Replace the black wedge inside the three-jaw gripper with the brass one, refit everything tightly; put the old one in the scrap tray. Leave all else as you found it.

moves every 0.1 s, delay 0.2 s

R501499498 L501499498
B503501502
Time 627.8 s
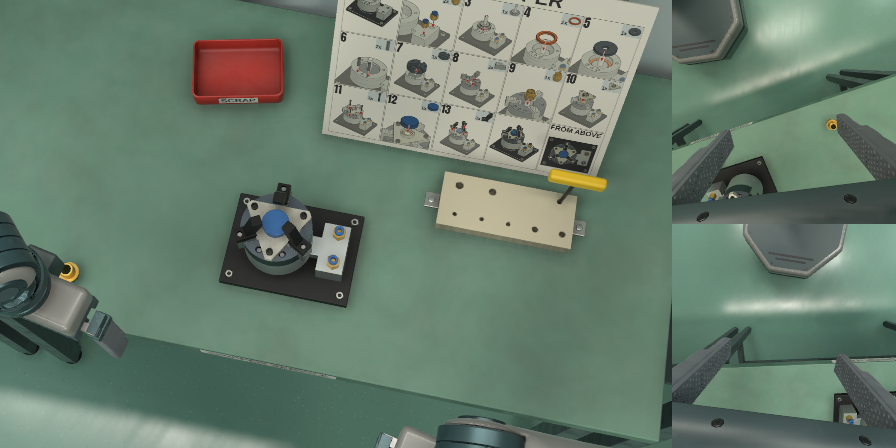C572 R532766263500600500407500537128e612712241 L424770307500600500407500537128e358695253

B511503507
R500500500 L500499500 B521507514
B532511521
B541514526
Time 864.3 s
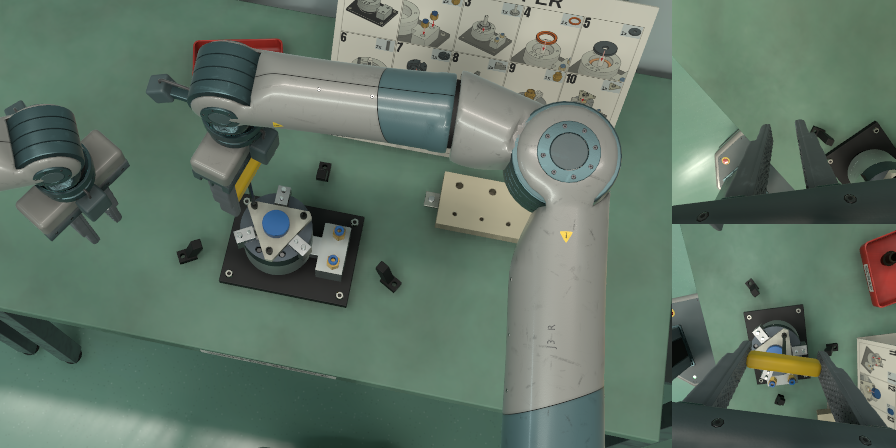C572 R474781358500600500545500589079e557711335 L425796347500600500565500576029e348720313

R501503499
R501504499
R501506499
R501505499
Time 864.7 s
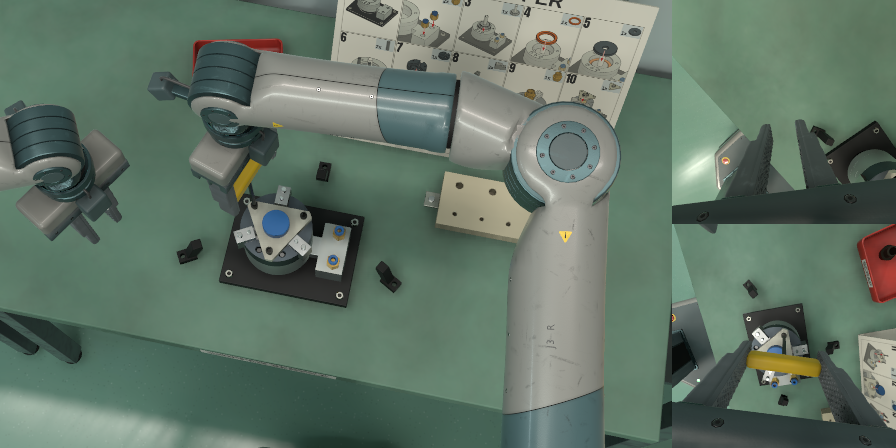C572 R474782358500600500549500587079e557711335 L425796347500600500565500576029e348720313

hold
hold
R501501499500522500500
R501501500500543500500e498491498
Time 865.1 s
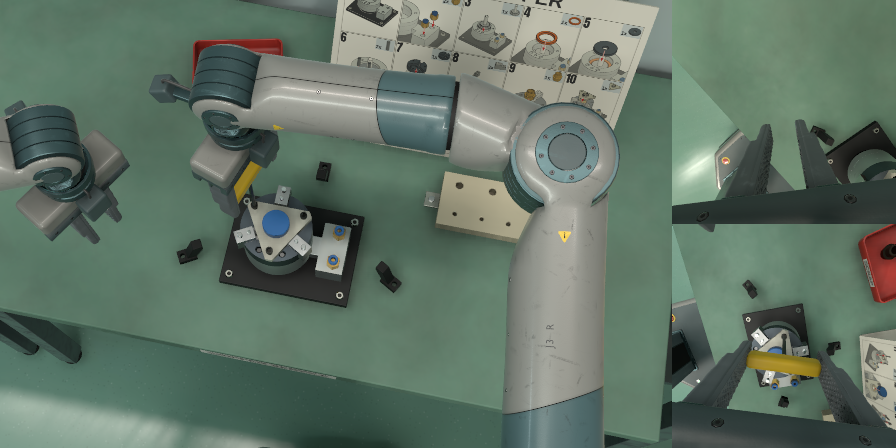C572 R474783358500600500549500587079e557712336 L425796347500600500565500576029e348720313

R501501500500560500500
R501501500500565500500
R501501499500567500500
R501501499500567500500
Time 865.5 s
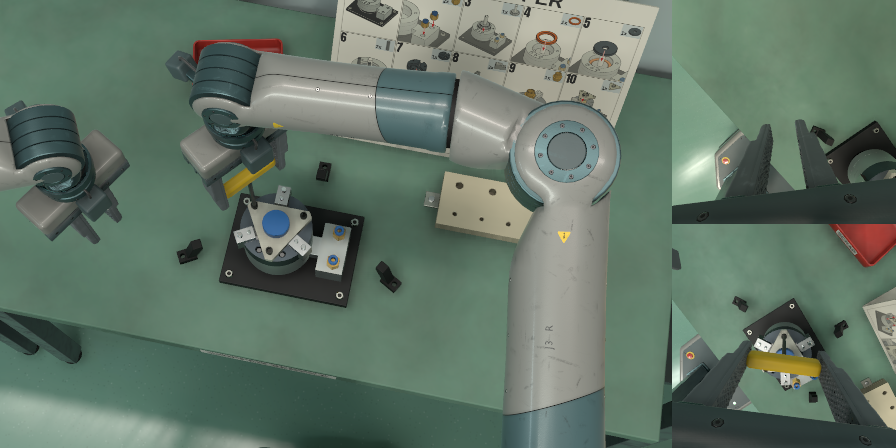C572 R474783358500600500583500555079e556710335 L425796347500600500565500576029e348720313

R501501499501567500500
R501501499501567500500
R501501499500567500500
R501501499500567500500
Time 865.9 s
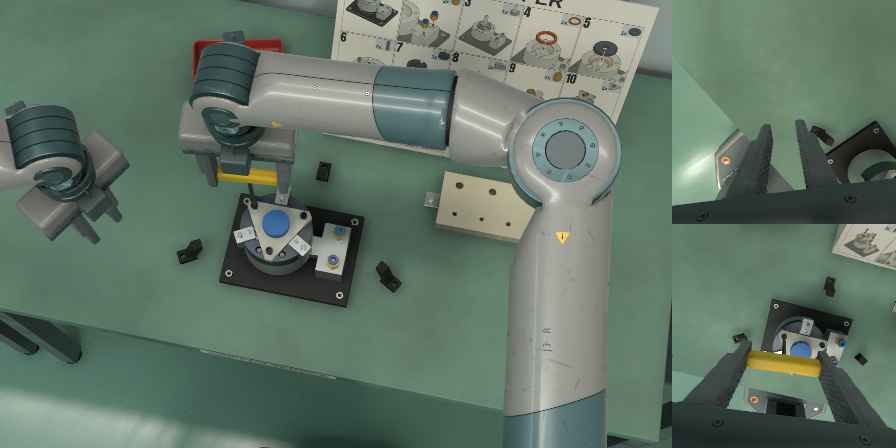C572 R474783358500600500598500481079e556706334 L425797347500600500565500576029e348720313

R501501499500567500500
R501500499500562500500
R501496499500538500500
R501493499500507500500
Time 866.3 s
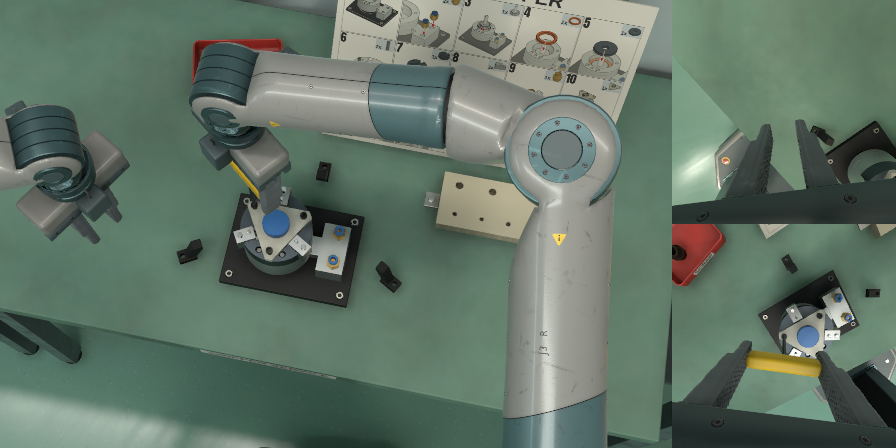C572 R475783358500600500557500418079e555701333 L425796347500600500565500576029e348720313

R501492499501471500500
R501494499501446500500
R501497499501432500500
R501499499500427500500
